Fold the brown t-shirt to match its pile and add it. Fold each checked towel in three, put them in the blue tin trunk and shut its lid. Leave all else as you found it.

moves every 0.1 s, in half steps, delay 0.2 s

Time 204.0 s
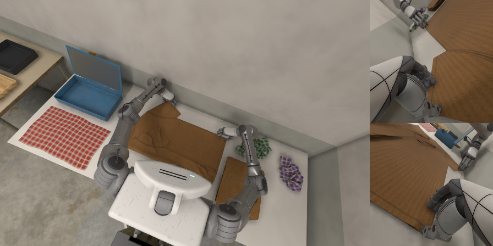C561 R613790382497600502407497536040t514522634i525578635m506579635r489578631e631736289 L510790450511598513407506537044t514480634i525419635m507418635r489420631e451721377

R496502500t500510498i500494499m500495500r500497500 L502502495t500489498i500507499m500506500r500504500
R496500500t499505499i500495499m500496500r500496500 L501500493499500498500t499494499m500505500r500504500
Rt499504499i500495499m500495500r500496500 L499498494t499496500i500505500m500504500r500504500
R496500497t499504499i500496499r500496500 Lt499496499i500505499m500504499r500505500
R496498497t499504500i500496500m500496500r500497500 Lt499496499i500505499m500504499
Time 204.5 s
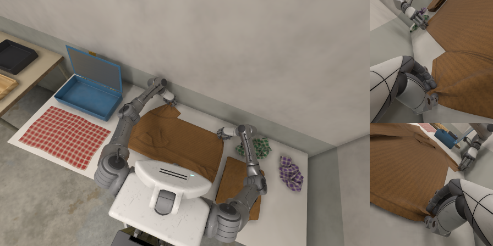C561 R612790382497600502407496536011t517542630i524567633m506571634r489571631e630736289 L511790449512598512407507537013t517459631i524431634m507427634r489428631e451722377

R497498499t499504500r500497500 L500498496t499495499m500504500r500504500
R497500499t499504499i500496499m500497499r500497500 Lt499497499i500503500
Rt499504499i500495499m500496499r500496500 Lt499497499i500503500m500502500r500502500
Rt499504499 Lt499496500i499504500m500503500r500503500
R499498498t499504499 Lt499496499
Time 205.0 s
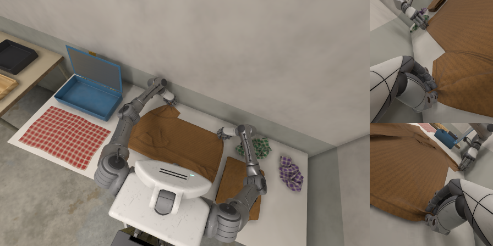C561 R611790382497600502407496536003t518546630i524564633m506566634r489565631e630736289 L511790449512598512407507537004t518455630i524436633m507433634r489433631e451722377

R497498499t499505498i499495499m500498500r500498500 Lt499496499i499504499m500503500
Rt499505498m500498500 L500500496t499495498i500505498m500503499r500503500
R497500499t499505498i499495499 Lt499495498
Rt500506498i499494498r500499500 Lt499494498i500505499
Rt500507498m500498500r500499500 Lt499494498
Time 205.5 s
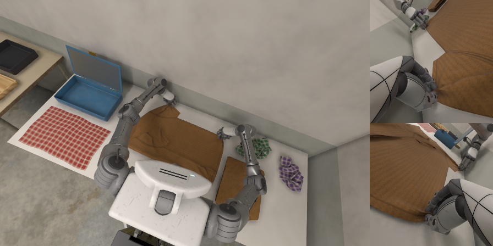C561 R611790383497600502407496536001t518545631i524562634m506563634r489562631e630736289 L511790449512598512407507537002t518454631i524437633m507435634r489437631e451722377

Rt500507498 Lt499494498
Rt500507498m500497500r500499500 Lt500494498i499506498m500503499
Rt500507497i500494498m500497499r500499500 Lt500493498r500501500
Rt500508497i500493498 Lt500493498
Rt500508497r500499500 Lt500493498
Rt500508497 Lt500493497
Rt500508497m500497499r500499500 Lt500493497
R499500498t500508497 Lt500493497
Rt500508497 L500498496t500493497
R498496496502500499500t500508497 L499492494503500501500t500493497
R497490495505500497500t500508497 L497484490504500500500t500493498
R498486492507500496500t500509497 L496478488504500500500t500493498
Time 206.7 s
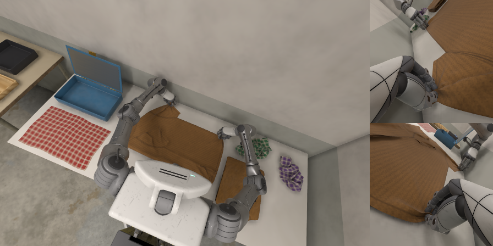C561 R610790383497600502407496536000t518545631i525561634m507562634r489559631e630736289 L511790449512598512407507537001t518454631i524438634m507436634r489439631e451722377

R496484493507500496500t500508497 L496474488506500499500t500493497
R496486493504500495500t500508497 L496476488507498501500t500493497i499507498m499503499r500501500
R499488494504500495500t500509497i499493498m500497499r500499500 L496476488t500493497e477496499
R499488494507500496500t500509497 L496478488504500500500t500493497
R499488494507500496500t500509497 L497478490504500500500t500492498
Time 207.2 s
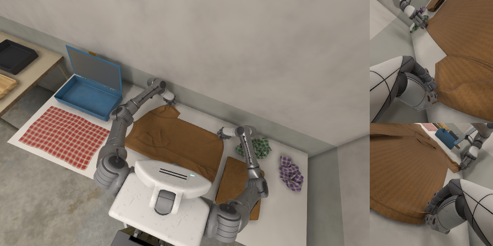C561 R610787382500600507407498536000t518546632i525562634m507562634r489559631e632737286 L510785447511598517407504537001t518454631i524438634m506437634r489440631e442724375

R497490495t500509497i498492498m499496499 L498486492t500492498
Rt500509497 Lt500492497
Rt500510496r500499500 Lt500492497i499508498m500504499r500501500
Rt500511496i499492497m500496498 Lt500492497
Rt500511496 Lt500491497
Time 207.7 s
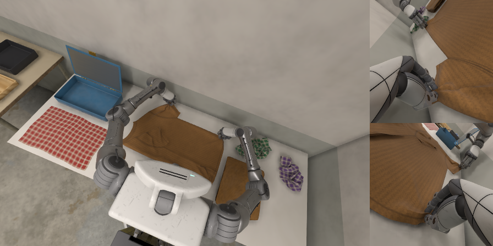C561 R610785381503599510407499536000t518545632i524561635m506561635r489558631e633737283 L510781446511597519407503537001t518454632i524437635m506437634r489440631e437724375

Rt500511496r500499500 Lt500490497
R500496496502500499500t500511496 L495490491504500498500t500490496i500508497m500504499r500501500
R497490490507500496500t500511496 L492472480508500498500t500490496
R494482483511502494500t500511496i499491497 L488456468511500499500t500490496i499509497
R493480479512502494500t500511496m500496499 L485448463512498498500t500490496
R493482479512500494500t500511496 L484452461514498497500t500489496
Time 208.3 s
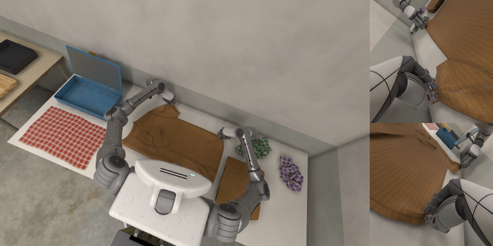C561 R610785381503599512407499536000t518545632i525561635m506561635r489556631e634738281 L509779445512597522407503537001t518455632i525438635m506438635r489442631e432724373

R493486481512498494500t501511496 L487458462514500497500t500489496
R493486481513500495500t501512496m500495498r500499500 L487462462512500496500t500489496r500501500
R493488481513500495500t501512496 L484464461512500496500t500489496m500504498
R493490479513500495500t501512496 L483466459512500496500t501489496
R493490479513500495500t501512496i498490497r500499500 L482470457511500494500t501489496
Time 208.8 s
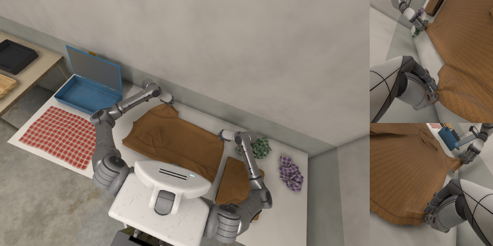C561 R608780376509597524407500536000t518545633i525561635m506560635r489556631e636740272 L506767435513593534407500536001t518455632i524438635m506438635r489442631e416725367

R493490479513500495500t501512495i498490496 L482474456511500494500t500489496
R491492478512500494500t501512495m500494498 L482474456511502494500t501489496
R491492478513500495500t501513495 L481474454512502496500t501489496
R493492477513500495500t501513495 L482476453513500495500t501489496
R493494477513500495500t501513495 L481478451512500494500t501489496
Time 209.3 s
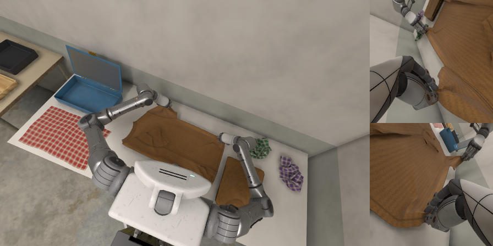C561 R607778371514593535407500536000t518546633i525561635m507561635r489555631e636742262 L501759425517588544407500536000t518455632i524438635m506438635r489443631e403725360

R493494477512500494500t501513495 L481480451511500494500t501489496
R493494479513500495500t501513495 L481484454512500496500t501489496
R493498479513500495500t501513495 L481490454512500496500t501489496
R491500478515500494500t501513495 L481498451511500494500t501489496
R491502478515500494500t501513495 L481504451511500494500t501489496
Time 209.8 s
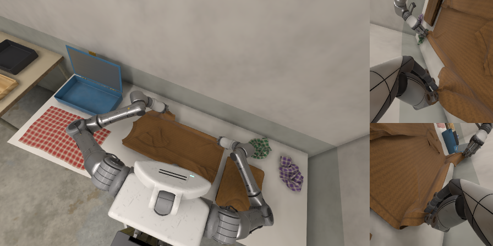C561 R605776366518587546407500536000t518546633i525561635m507560636r489555631e636745252 L496754413520582554407500536000t518454632i524438635m506438635r489443631e392725350

R493504477515500494500t501513495 L481512451513500495500t501489496
R493508477515500494500t501513495 L481520451513500495500t501489496
R493510477514500493500t501513495 L482528448512500496500t501489496
R493512477514500493500t501513495 L482532448512502496500t501489496
R493512477515500494500t501513495 L481536451512502496500t501489496m500505499
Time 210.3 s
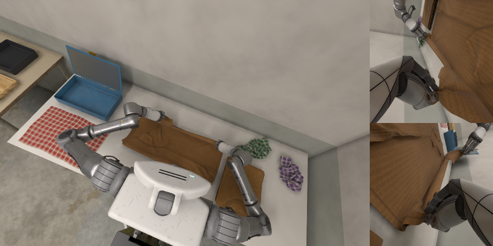C561 R603777361522579557407500536000t518546633i525561635m507560636r489555631e632749241 L491755401524574563407500536000t518454633i524438635m506438635r489443631e383729336

R492512480513500495500t501513495 L482536456509500495500t501489496
R492514480513500495500t501513495 L484536456509500495500t501489496i499510497m500505498
R494514480513500495500t501513495 L485538458510500497500t501488496r500501500
R495512482511500494500t501513495 L486538460510500497500t501488495i499510496
R495512482511500494500t501513495 L487540462508500498500t501488495m500505498
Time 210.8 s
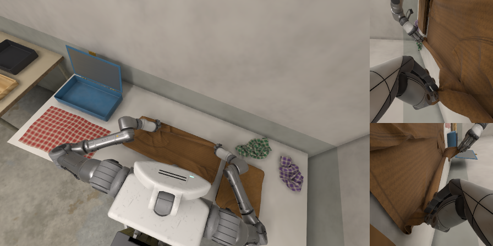C561 R601780356526570567407500536000t518546633i525561635m507560636r489555631e627754231 L487765389527567569407501536000t518455633i525438635m506438636r489443631e377736318

R495514482512500496500t501513495 L486542464508500498500t501488495i498510496m500506498
R494514485512500496500t501513495 L486544464508500498500t501488496
R494514485509500495500t501513495 L487546466507500496500t501488496
R494516485509500495500t501513495 L488550468507500496500t501488495
R496514488508500498500t501513495 L491542473t501488495
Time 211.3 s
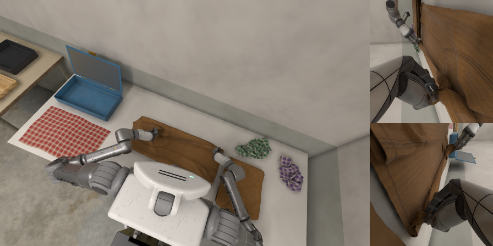C561 R600783352528561574407500536000t518546633i525561635m507560636r489555631e621756222 L483775379529561574407500536000t518455633i524438635m507438636r489444631e376741302

Rt501513495 L494522485t501488495i499511496
Rt501513495 Lt501488495
Rt501513495 Lt501488495
Rt501513495 Lt501487495
Rt501513495 L499498498502500499500t501487495
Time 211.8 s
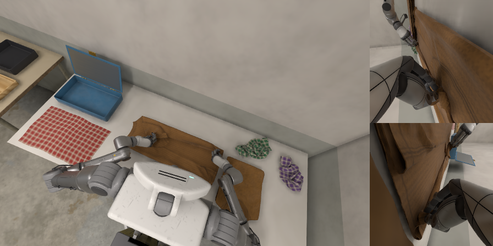C561 R599786350529557577407500536000t518546633i525561635m507560636r489555631e618757218 L481784374530558576407500536000t518455633i525438635m507439636r489444631e376743293

Rt500510496i498491497m499495497r500501500 L501500497t500490497i498509497m500505498
R501500497t500502500i499496499m500498499r500504500 Lt500498500i499504499m500502499r500496500
Rt499494501i499501500m500502500r500508500 L499500498t499506501i500499499m500499499r500493500
Rt499492501i500502500m500503500r500508500 Lt499507502i500499500m500498500r500493500
Rt499492501i500503500m500503500 L499500498t499507501i500498500
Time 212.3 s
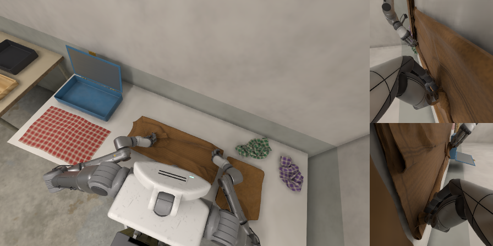C561 R599786350529557577407500536000t518545633i525561636m506560635r489556631e618757218 L481784374530557576407500536001t518455633i525438636m507439636r489443631e376743293

Rt499497501i500501500m500501500r500501500
Rt500497500i500503500m500503500r500503500 Lt499503500i500497500m500498500r500497500
R499500498 Li500498500
hold
hold
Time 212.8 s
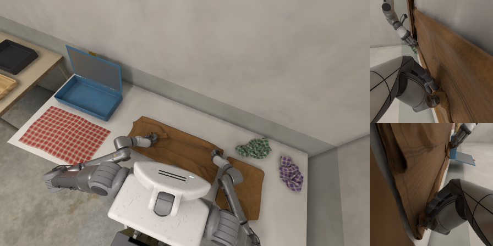C561 R599786350529557577407500536010t516537635i525563635m507563635r489564631e618757218 L481784374530557576407500536011t516463635i525436635m507436636r489436631e376743293

Rt500498500i500502500m500502500r500502500 L498500496t500502500i500497500m500497500r500498500
R498498496 Le504508491
Ri500502500 Lt500502500i500498500
Rt500499500m500501500 Lm499500500
Rt500497500i500503500m500503500r500503500 L500498496t500503500i500498500m500497500r500497500
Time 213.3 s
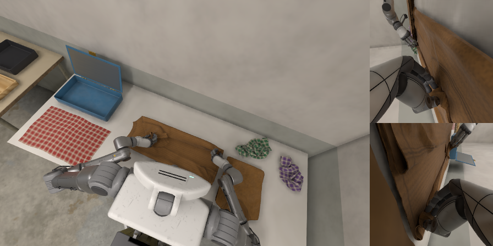C561 R599787350529557577407500536017t516534634i525567635m506567635r489568631e618757218 L481784374530557576407500536017t516466635i525432635m507433635r489432631e376744292

R501498497t500499500i500501500m500501500r500501500 Lt500501500i501500500m500499500r500499500
R500498496t499496500i500504500m500504500r500504500 L497498495t499503500i500497500m500497500r500497500
R499498494t500499500i500501500m500501500r500501500 L497498495t500501500i500499500m500500499r499500500
R496498493t499496500i500504500m500504500r500504500 L499498494t499504500i500496500m500497500r500497500
Rt500499500i500501500m500501500r500501500 L499498494t500500499i500499500m500499500r500500501
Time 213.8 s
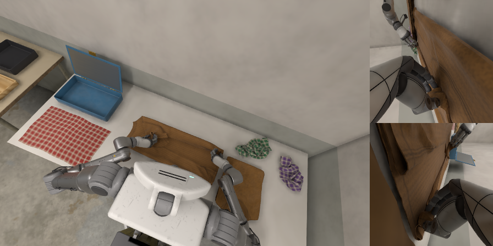C561 R599786350529557577407500536023t515531634i525570635m507570635r489571631e618757218 L481784373530557576407500536022t515468635i525431635m507430635r489430631e376744291

R497498495t499496500i500504500m500504500r500504500 Lt500503499i500497500m500496500r500497500
R500496496t500499500i500501500m500501500r500501500 L498496496t500501500i500499500m500499500r500499500
R501486497494500501500t499496500i500504500m500504500r500504500e503500505 L499486498495500503500t499504500i500496500m500496500r500496500
R499472498488500504500t500499500i500501500m500501500r500501500 L500474500488500506500t500502500i500499500m500499500r500498500
R498462501481500507500t499496500i500504500m500504500r500504500 L501462502481500507500t499504500i500496500m500496500r500495500
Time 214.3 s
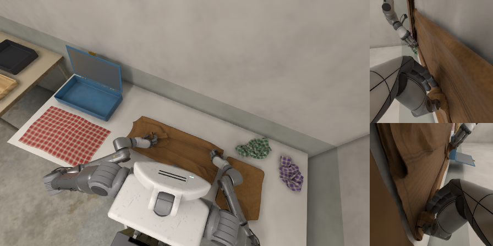C561 R599786349529558576407500536030t515528634i525574635m507574635r489574631e618757217 L481784372530558576407500536028t515471634i525427635m507427635r489427631e376744290

R501458502476500510500t500499500i500501500m500501500r500501500 L502456504475500508500t500501500i500499500m500499500r500499500
R502458504473500509500t499497500i500503500m500503500r500503500 L503460505473500509500t499504500i500496500m500496500r500496500
R502464504473500509500t500499500i500501500m500501500r500501500 L503466505474500511500t500501500i500499500m500499500r500499500
R502470504474500511500 L502472508476500510500t500501500
R502472504476500510500t500501500i500499500m500498500r500499500 L504474512475500508500t500499500i500501500m500501500r500502500
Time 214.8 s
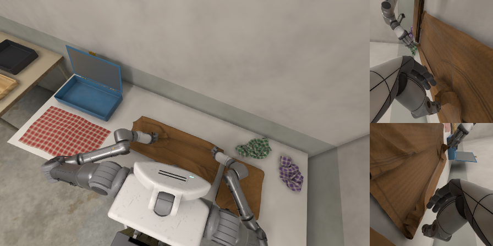C561 R599777349525573563407501536037t514524634i525577635m507578635r489578631e626753225 L481775373525573563407500536036t514475634i525423635m507423635r489422632e373737304

R502474508476500510500t500504500i500498500m500499500r500498500 L506476515473500509500t500496500i500502500
R501476511474500511500t500501500i500499500m500499500r500499500 L506476517473500509500t500499500i500501500
R504480512472500512500t500501500i500499500m500499500r500498500e527472560 L507480521473500509500t500499500i500501500r500501500
R504482512472500510500t500505499i500496499m500497499r500497500e522474561 L507482523472500510500t500495499i500504500m500502500r500502500
R502484512472500510500t500502500i500497500m500497500r500498500 L508484525472500510500t500498500i500502500
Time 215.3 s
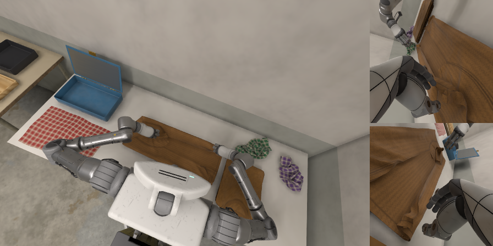C561 R599771351517588544407500536034t515526634i525576635m507577635r489577631e637744238 L482770376517588544407500536034t515474634i525424635m507423635r489424632e374727323

R503486514472500512500t500504500i500498500m500499500r500498500 L508488525472500510500t500497500i500502500m500501500
R502490508482500509500t500498500i500501500 L506492517481500507500t500502501
R501494502493500504500t500499500i500500501m500499500 Lm500501500
Ri500500501m500499500 Lt500501500
R500498496i500499500 L497498495500500500500i500499500
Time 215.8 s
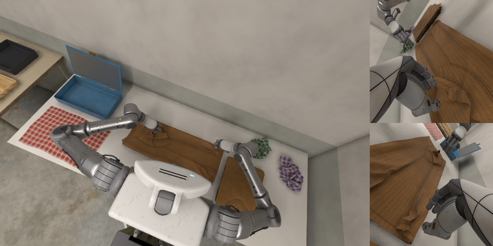C561 R599769353509597524407500536029t515529634i525574635m507575635r489574631e641738252 L484767382509597524407500536030t515472634i525427635m507425635r489426631e380720339

L499498498
hold
hold
hold
R509510509512498498500t500502500i500498500m500498500r500498500 L512510514506502495500
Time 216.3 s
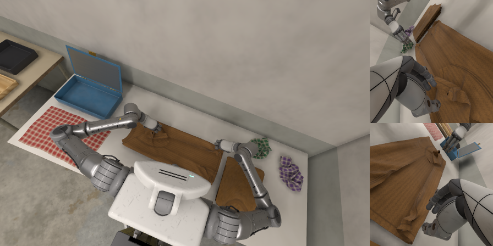C561 R599769353509597524407500536029t515528634i525573635m507574635r489574631e641738252 L484767382509597524407500536030t515472634i525426635m507426635r489426631e380720340

R518522522525496496500m500499500r500496500 L525522532510502488500
R522530525528496497500t500508498i499495499m500498499r500496500 L531528538511502487500
R517528520526498498500t500501500i500498500m500498500r500498500 L526526534511502490500
R512526514520498499500t500502500i500496500m500496500r500497500 L518526522507502492500
R508524507512500498500t500500501 L509526513506502495500
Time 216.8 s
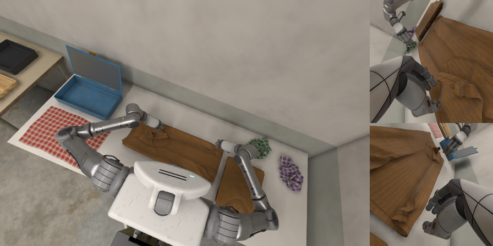C561 R603773358510592539406496534022t516533633i524570635m507572635r489570631e639741249 L489772388516594530407504537030t515472634i525426635m507426635r489426631e383725340

R504526503506500499500t500502501m500496500 L505526504
R498528496t500499500m500499500 L501526497502500499500
R497526495t500506498i500496499m500498499 L497526495
R496524493t500501500i500501500m500501500 L496526493
R498520492t500505499i500498499m500499500 L497520490e504518487
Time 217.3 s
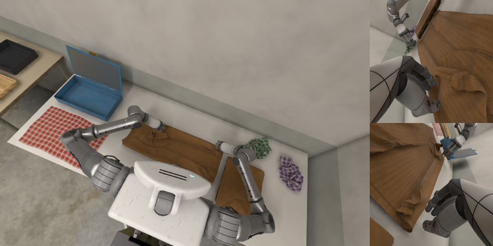C561 R604781360510588546406494533018t516533634i525567635m506567635r489568631e636745245 L491779391520593532408506539030t515472634i525426635m507426635r489426631e386731339

R497514490t500509498i499496499m500497500 L496514488e503516487
R496508488t501514496i499493498m500496499 L494508485e497506490
R494502485t500510497m500497499 L492502480498500501500
R494500480t498491503i501505502m500502501 L489500474
R493500479 L486500469496500502500
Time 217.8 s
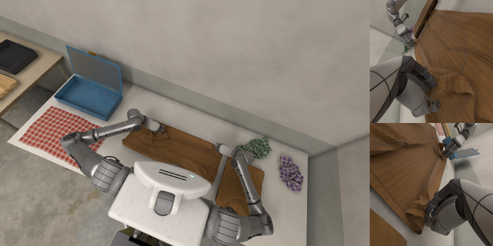C561 R604785358510588546406494533004t518543632i524561634m506564635r489568631e634747243 L490784389520592532408506538030t515472634i525426635m507426635r489426631e386734336

R494500476m500503501e494506480 L483500464494500501500
R493498474 L482498462494500501500
R492500472t500499500 L482500462495500503500
R491500473 L481498463495500503500
R491502473 L482500462493500504500
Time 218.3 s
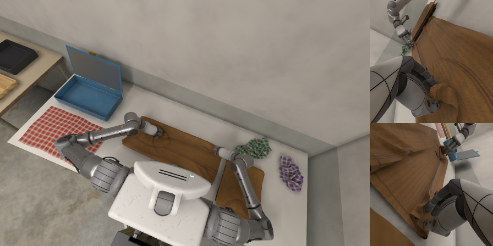C561 R602785353510588546406494533016t516535635i525566636m507567635r489568631e634748238 L486784381519594529408507538030t515472634i525426635m507426635r489426631e381732332

R492502471 L481500463491500505500
R493502470 L479502459491500505500
R492502468 L478502457488500504500
R492502468 L479502459488500504500
R493502470 L481500463488500506500
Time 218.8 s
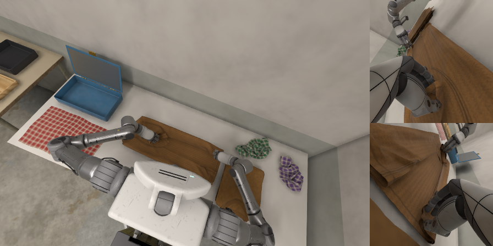C561 R600786345511588546406494533016t516534634i525566636m507567635r489568631e633747231 L481785369515596522408506537030t515472634i525426635m507426635r489426631e376728327

R493500477 L483500466488500506500
R495498482t500499500i500502500m500501500r500501500 L486498473488500506500t500501500i500499500m500499500r500499500
R496492488496500500500t499497500i500504500m500503500r500503500 L492494480488500508500
R496484493491500500500t500499500i500501500m500501500r500501500 L494486483488500508500t500502500i500499500m500498500r500498500
R496472497485502501500t499496500i500504500m500504500r500504500 L495474487490500507500i500499500m500499500
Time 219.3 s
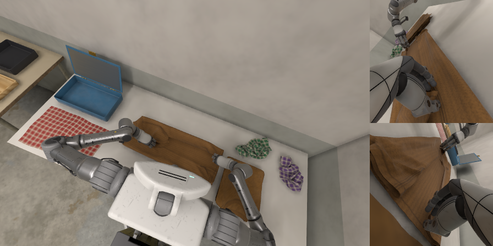C561 R598786338511588546406494533017t516534634i525567636m507567635r489568631e632746224 L476785360510599511407505537031t515472634i525426635m507426635r489425632e373724325

R497462499479502502500t500499500i500501500m500501500r500501500e523486540 L496466488491500509500t500502500i500498500m500499500e503486519
R496452502475502504500t499496500i500504500m500504500r500504500 L500458491489500510500m500499500r500499500
R495450503472504503500t499494500i500506500m500506500r500506500 L499456494489500510500
R498466501 L499470498
R499488498494500501500 L499490498
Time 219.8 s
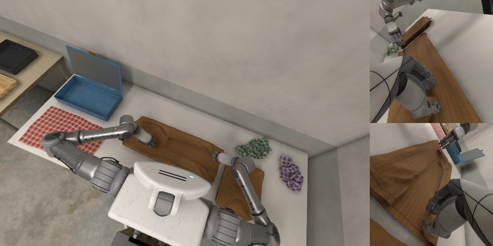C561 R597777338510595530406498535026t515530634i525572636m507572635r489572631e637743232 L475777357502600502407501536035t514475634i525423635m507424635r489423632e373719330

hold
R499498498
B500499501
B496494508
B488485520
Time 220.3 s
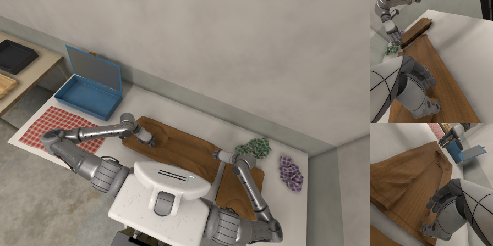C561 R597775338509597524407500536035t514525634i525576636m507576635r489577631e640740237 L474775357500600500407500536035t514475634i525423635m507423635r489423632e373717332

B479473535
B473463548
B468455557
B465450563
B464449566
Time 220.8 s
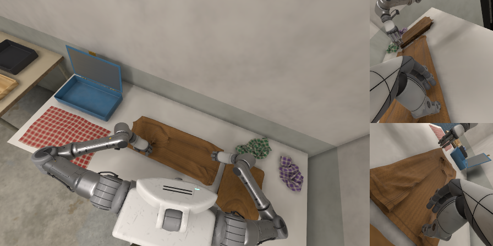C561 R595774335507596525403500525035t514525634i525576636m507576635r489577631e648740239 L470775340500600500403500525035t514475634i525423635m507423635r489423632e373717309

B465451564
B468455558
B473462549
B480472537
B487483522
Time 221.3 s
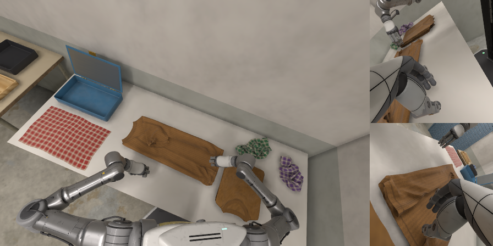C561 R592775329500596526400500502035t514525634i525576636m507576635r489577631e665740248 L470775306500600501400500503035t514475634i525423635m507423635r489423632e382717253

hold
hold
hold
hold
hold
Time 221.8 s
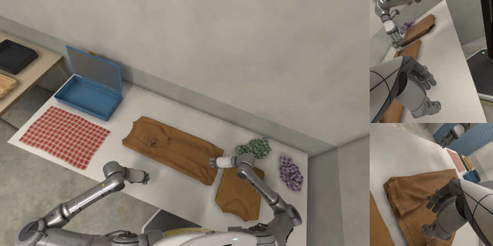C561 R591775328499597526400500497035t514525634i525576636m507576635r489577631e670740252 L471775298500600500400500497035t514475634i525423635m507423635r489423632e387717236

hold
hold
hold
R506498508497504499500 L537496519498504501500
R513498516492508497500 L575492540498506501500i500501500
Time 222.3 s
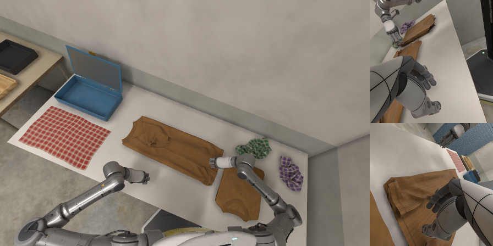C561 R591775328499597526400500497035t514525634i525576636m507576635r489577631e670740252 L471775298500600500400500497035t514475634i525423635m507423635r489423632e387717236

R516498523489508497500 L593490549496508502500
R516500523492508497500 L594490546496508502500
R515498521493508499500 L590490539498508501500
R515496519493508499500i500499500r500499500 L588492531497508499500t500499500r500501500
R513496520492508497500 L585494526497508499500m500501500
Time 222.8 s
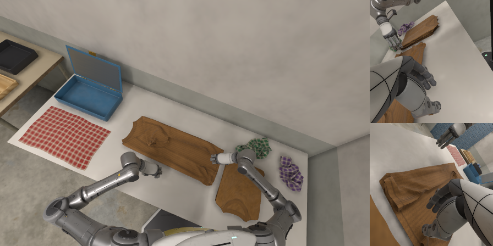C561 R594775332502598520400502502035t514525634i525576636m507576635r489577631e670738256 L488774308499600498400499503035t514475634i525424635m507423635r489423632e398729256

R513498520493510499500 L585494521500508500500
R511498521494510501500t500501500 L584496515500508500500
R510498524494508501500 L583496509499508498500e571528555
R510498524494508501500 L582498502497508499500
R509498522496510500500 L582498498497508499500
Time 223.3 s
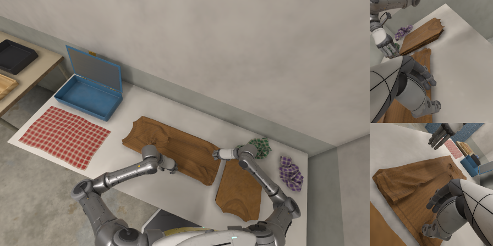C561 R598775339504599512401503511035t514525634i525576636m507576635r489576631e669737260 L513772315498600495401498511034t515474634i525424635m507424635r489424632e415737276

R510498524496510502500 L582500494499510498500
R508500525495510503500 L583500491499510498500
R508500525495510503500 L583502491500510500500
R508502525496510502500 L582502489500510500500
R509502522496510502500 L580504485499510498500
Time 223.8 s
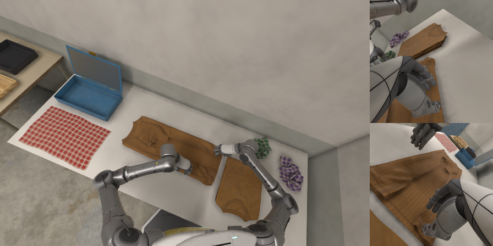C561 R601775346503600506402502520034t514526634i525576636m507576635r489576631e667736265 L536773314497600493402499520034t515474634i525424635m507424635r489424632e434742289

R508502520496510502500 L578504482499508498500
R506502520496508502500 L575504479499508498500e571512515
R506502520497508504500 L569506478499508498500
R505504518497508504500 L566508475499508498500
R506506515496508502500 L563510474501506497500
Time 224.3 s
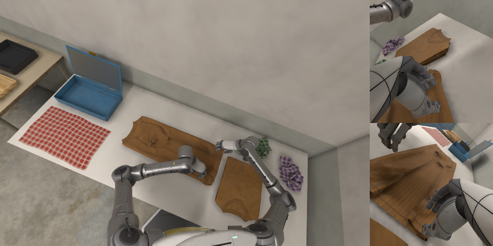C561 R603776351501600502404501527034t514526634i525576636m507576635r489576631e665736268 L555774311496600492404499527034t515474634i525424635m507424635r489424632e454745297

R505508513497508504500 L559514474500506496500
R503512514497506504500 L556518473499506494500
R502514512497506504500 L552520471499506494500
R502514512498506505500 L546520472500504496500
L528512481
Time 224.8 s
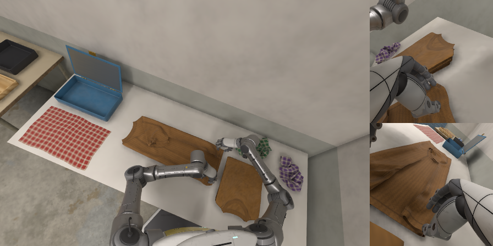C561 R605779356498600499406498534034t514526634i525576636m507576635r489576631e663737270 L574779304498600491406502534034t515474634i525424635m507424635r489424632e469747298

hold
L499498498499500498500
hold
hold
hold
